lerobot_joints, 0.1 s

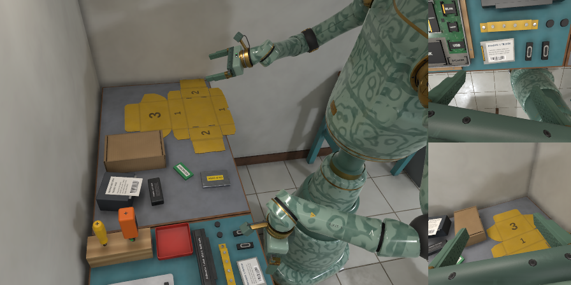R joints 31 30 -49 108 9 -78 74, 561 -176 354, 91 -6 -41, 1 -99 16, 110. L joints 5 56 -23 99 82 -95 49, 335 420 170, 0 0 -100, 0 -100 0, 110. Torso joints 548. Base. Camera 503 821 990, 2 -69 -72, -99 -8 6
{"right_j1.pos": 30.5, "right_j2.pos": 29.8, "right_j3.pos": -48.7, "right_j4.pos": 107.5, "right_j5.pos": 8.5, "right_j6.pos": -78.1, "right_j7.pos": 74.0, "right_grip.pos": 100, "left_j1.pos": 4.5, "left_j2.pos": 56.1, "left_j3.pos": -23.2, "left_j4.pos": 98.6, "left_j5.pos": 81.9, "left_j6.pos": -95.3, "left_j7.pos": 49.1, "left_grip.pos": 100, "t1.pos": 547.5, "forward.pos": 0.0, "left.pos": 0.0, "turn_left.pos": 0.0}

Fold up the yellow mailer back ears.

{"right_j1.pos": 30.7, "right_j2.pos": 29.8, "right_j3.pos": -48.7, "right_j4.pos": 107.1, "right_j5.pos": 8.6, "right_j6.pos": -77.7, "right_j7.pos": 74.0, "right_grip.pos": 100, "left_j1.pos": 4.9, "left_j2.pos": 55.9, "left_j3.pos": -23.3, "left_j4.pos": 98.4, "left_j5.pos": 81.9, "left_j6.pos": -95.6, "left_j7.pos": 49.2, "left_grip.pos": 100, "t1.pos": 547.5, "forward.pos": 6.1, "left.pos": -4.0, "turn_left.pos": 0.0}
